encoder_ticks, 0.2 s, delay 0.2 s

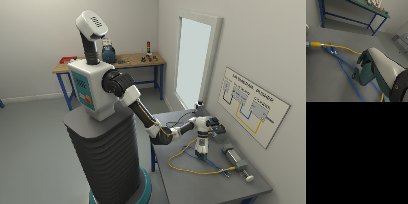R joints 5 37 74 11 -110 156, 261 -593 39, 6 -20 -98, -96 -28 0, 5, tips 18 32 106, 18 61 107, 6 43 75, -10 40 66, -21 39 60. Torso joints 398. Base. Camera -447 -729 892, 66 51 -55, 61 -79 -1
2105,2473,2886,2176,795,3817,5,18,32,106,18,61,107,6,43,75,-10,40,66,-21,39,60,398,0,0,2048

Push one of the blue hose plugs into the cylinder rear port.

2160,2457,2757,2156,857,3804,5,18,32,106,18,62,107,6,44,75,-10,40,66,-21,39,59,398,0,0,2048
